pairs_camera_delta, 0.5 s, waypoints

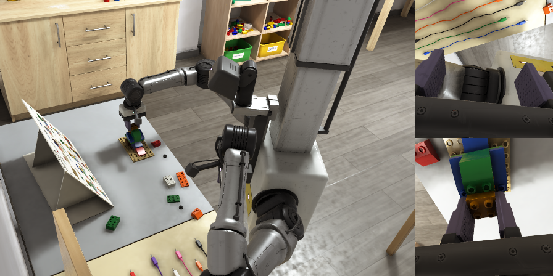R -314 -56 1696, -11 76 64, -84 27 -46, 30. L 49 141 1017, -12 76 63, -3 -64 77, 94. Base. Camera 1182, 11 -76 -64

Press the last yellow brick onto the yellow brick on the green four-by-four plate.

R: position x=-1 y=+8 z=+7 grip=-30 | L: position x=+0 y=+0 z=+0 | base forward=+0 left=+0 turn_left=+0.0
